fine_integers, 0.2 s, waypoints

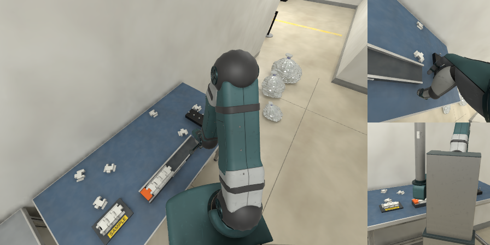R 439 -7 967, 3 -14 -99, 99 15 0, 33, tips 15 14 124, 15 79 126, 7 44 74. Base. Camera 14 159 1731, 60 -12 -79, -19 -98 0
43878,-729,96682,19675,22962,-1402,3262,1527,1387,12420,1549,7938,12553,661,4360,7388,0,0,0

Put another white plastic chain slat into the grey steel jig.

43884,-724,95555,19676,22949,-1410,3301,1546,1358,12422,1544,7975,12554,662,4358,7337,-2,0,-1
